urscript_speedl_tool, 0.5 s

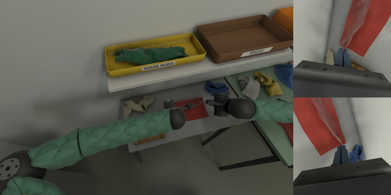R 324 665 375, -20 78 59, -2 -61 79, 1. L 102 665 343, 3 78 62, 20 61 -77, 2. Base. Camera 748, -2 85 52, 100 3 0

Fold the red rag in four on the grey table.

speedl(in_tool([-0.011, -0.084, 0.011, 0.07, -0.06, -0.01]), a=5) # right
rq_move(255) # right
speedl(in_tool([-0.009, 0.079, 0.017, -0.09, -0.03, 0.06]), a=5) # left
rq_move(255) # left
set_base([0.000, 0.000, 0.000])
